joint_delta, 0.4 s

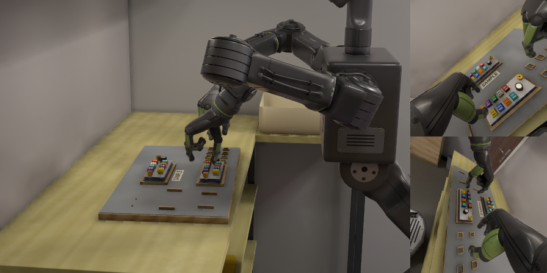R joints 115 63 -114 128 97 -45 2, 379 -150 100, 0 0 -100, 49 87 0, 30, tips 15 16 124, 15 78 126, 6 44 74, -10 40 66, -21 39 59. L joints 113 30 -112 132 59 -70 103, 396 44 86, -1 -6 -100, -99 15 0, 26, tips 15 -19 124, 15 -76 125, 6 -43 74, -10 -40 66, -21 -39 59. Torso joints 335. Base. Camera 174 1693 581, 13 -96 -26, -99 -13 0

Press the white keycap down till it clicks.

R499501500499501500497499t500500500i500499500m500500499r500500500l500500499 L567710443579537622206504t499503500i500498500m500500499r500500500l500500500 B500500500
